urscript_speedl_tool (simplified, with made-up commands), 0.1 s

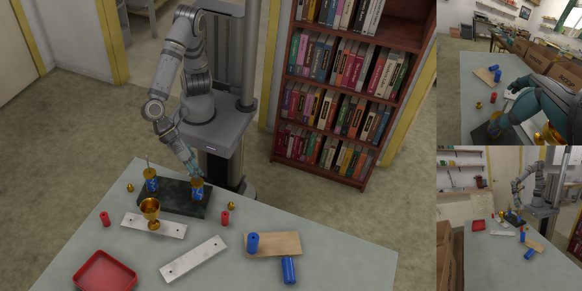R -68 951 815, 45 88 13, 29 0 -96, 68, tips 13 -1 105, 18 80 106, 4 80 105. Base. Camera 1954, 0 73 69, 100 0 0

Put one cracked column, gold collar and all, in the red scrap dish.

speedl(in_tool([-0.071, 0.000, 0.138, 0.00, 0.00, 0.00]), a=5)
rq_move(39)
set_thumb([0.000, 0.000, 0.000])
set_index([0.000, 0.000, 0.000])
set_middle([0.000, 0.000, 0.000])
set_base([0.000, 0.000, 0.00])
